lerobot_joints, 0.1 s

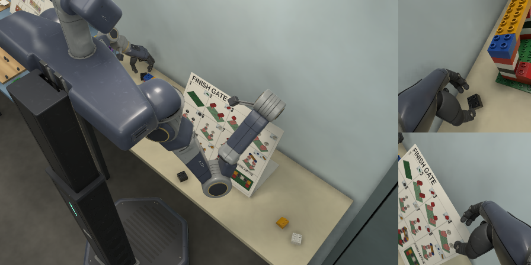R joints 55 33 -21 114 51 -115 -30, 404 -320 312, 1 0 -100, 87 50 0, 42, tips 15 18 124, 23 75 125, 6 75 125, -10 40 66, -21 39 59. L joints 81 28 -66 76 57 -66 -58, 461 356 57, 0 0 -100, -84 55 0, 43, tips 15 -18 125, 24 -75 125, 6 -76 125, -10 -41 66, -21 -39 59. Torso joints 684. Base. Camera -324 -727 1328, 44 41 -80, 68 -73 -1
{"right_j1.pos": 55.4, "right_j2.pos": 33.5, "right_j3.pos": -20.8, "right_j4.pos": 114.4, "right_j5.pos": 51.1, "right_j6.pos": -115.2, "right_j7.pos": -30.3, "right_grip.pos": 44, "right_thumb_x.pos": 14.9, "right_thumb_y.pos": 18.3, "right_thumb_z.pos": 124.2, "right_index_x.pos": 23.2, "right_index_y.pos": 74.9, "right_index_z.pos": 125.1, "right_middle_x.pos": 6.0, "right_middle_y.pos": 75.4, "right_middle_z.pos": 124.7, "right_ring_x.pos": -9.7, "right_ring_y.pos": 39.9, "right_ring_z.pos": 65.8, "right_little_x.pos": -21.5, "right_little_y.pos": 39.2, "right_little_z.pos": 59.5, "left_j1.pos": 80.8, "left_j2.pos": 28.2, "left_j3.pos": -66.3, "left_j4.pos": 75.8, "left_j5.pos": 56.8, "left_j6.pos": -66.1, "left_j7.pos": -58.4, "left_grip.pos": 45, "left_thumb_x.pos": 15.4, "left_thumb_y.pos": -17.7, "left_thumb_z.pos": 124.7, "left_index_x.pos": 24.1, "left_index_y.pos": -75.4, "left_index_z.pos": 125.4, "left_middle_x.pos": 6.3, "left_middle_y.pos": -75.8, "left_middle_z.pos": 125.4, "left_ring_x.pos": -10.0, "left_ring_y.pos": -40.6, "left_ring_z.pos": 65.8, "left_little_x.pos": -21.4, "left_little_y.pos": -38.7, "left_little_z.pos": 59.1, "t1.pos": 684.1, "forward.pos": 0.0, "left.pos": 0.0, "turn_left.pos": 0.0}

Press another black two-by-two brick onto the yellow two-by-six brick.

{"right_j1.pos": 55.4, "right_j2.pos": 33.5, "right_j3.pos": -20.8, "right_j4.pos": 114.4, "right_j5.pos": 51.0, "right_j6.pos": -115.2, "right_j7.pos": -30.3, "right_grip.pos": 44, "right_thumb_x.pos": 14.8, "right_thumb_y.pos": 17.9, "right_thumb_z.pos": 124.3, "right_index_x.pos": 23.2, "right_index_y.pos": 75.0, "right_index_z.pos": 125.1, "right_middle_x.pos": 6.0, "right_middle_y.pos": 74.6, "right_middle_z.pos": 124.7, "right_ring_x.pos": -9.8, "right_ring_y.pos": 40.7, "right_ring_z.pos": 65.2, "right_little_x.pos": -21.2, "right_little_y.pos": 39.2, "right_little_z.pos": 59.2, "left_j1.pos": 79.1, "left_j2.pos": 29.9, "left_j3.pos": -66.0, "left_j4.pos": 73.4, "left_j5.pos": 59.5, "left_j6.pos": -66.8, "left_j7.pos": -62.1, "left_grip.pos": 45, "left_thumb_x.pos": 15.5, "left_thumb_y.pos": -17.4, "left_thumb_z.pos": 124.8, "left_index_x.pos": 24.0, "left_index_y.pos": -75.7, "left_index_z.pos": 125.4, "left_middle_x.pos": 6.2, "left_middle_y.pos": -75.5, "left_middle_z.pos": 125.4, "left_ring_x.pos": -10.1, "left_ring_y.pos": -40.3, "left_ring_z.pos": 65.1, "left_little_x.pos": -20.6, "left_little_y.pos": -38.8, "left_little_z.pos": 59.0, "t1.pos": 684.1, "forward.pos": 0.1, "left.pos": 0.0, "turn_left.pos": 0.0}
